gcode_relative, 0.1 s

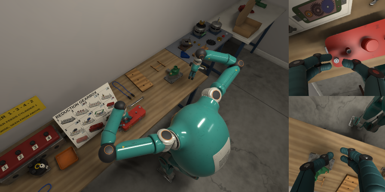R 315 -347 200, 2 1 -100, -38 93 1, 16, tips 0 -17 146, 12 16 147, -12 16 146. L 408 293 83, 0 -1 -100, -34 -94 1, 22, tips 0 20 130, 12 -19 131, -12 -19 131. Base. Camera -86 577 1195, 42 -41 -81, -68 -73 2

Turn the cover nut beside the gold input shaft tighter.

T1 G91 G1 X-3.0 Y-12.7 Z1.0 A0.0 B0.0 C0.0 S16.7
T2 G91 G1 X0.0 Y0.0 Z0.0 A0.0 B0.0 C0.0 S21.9
